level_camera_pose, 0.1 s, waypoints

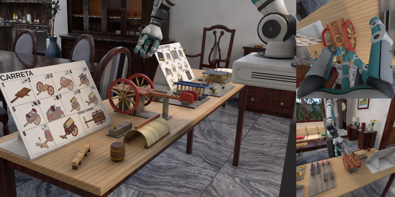R -9 203 1524, -30 94 -18, 94 26 -23, 5, tips 0 -11 145, 89 -29 145, 6 8 145, -6 9 146, -89 -29 145. Base. Camera 1276, 1 27 96, 100 -3 0
R498551631470594482594526477005t500500500i500500500m500500500r500500500l500500500 B500500500

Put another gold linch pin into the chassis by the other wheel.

R498560635471594482594525479003t500521486m489485488r511483487
